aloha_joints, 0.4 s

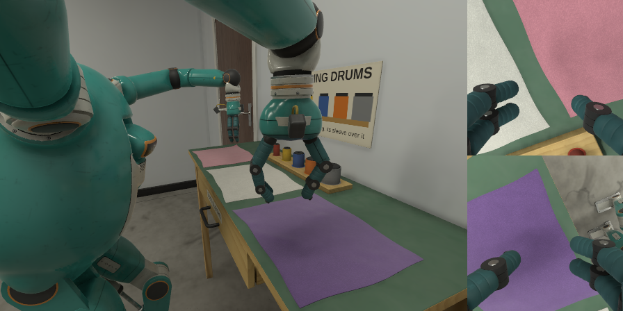R joints 110 102 -92 117 -74 84 61, 393 -379 1001, -1 0 -100, -91 42 1, 44, tips 0 -31 145, 12 30 147, -12 30 147. L joints 105 65 -82 97 -78 83 114, 511 194 976, 1 -4 -100, 50 87 -3, 47, tips 0 33 145, 12 -32 146, -12 -32 147. Torso joints 453. Base. Camera 206 -660 1160, 31 91 -28, 94 -33 -5
[1.840, 1.136, -1.429, 1.686, -1.363, 1.445, 1.988, 0.38, 0.000, 0.033, 0.145, 0.012, -0.032, 0.146, -0.012, -0.032, 0.147, 1.927, 1.772, -1.599, 2.034, -1.293, 1.461, 1.066, 0.35, 0.000, -0.031, 0.145, 0.012, 0.030, 0.147, -0.012, 0.030, 0.147, 0.453, 0.000, 0.000, 0.000]

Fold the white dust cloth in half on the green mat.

[1.840, 1.124, -1.431, 1.667, -1.362, 1.449, 1.980, 0.37, 0.000, 0.033, 0.145, 0.012, -0.032, 0.146, -0.012, -0.032, 0.147, 1.923, 1.763, -1.601, 2.020, -1.293, 1.459, 1.059, 0.35, 0.000, -0.031, 0.145, 0.012, 0.030, 0.146, -0.012, 0.030, 0.147, 0.453, -0.067, 0.008, 0.000]
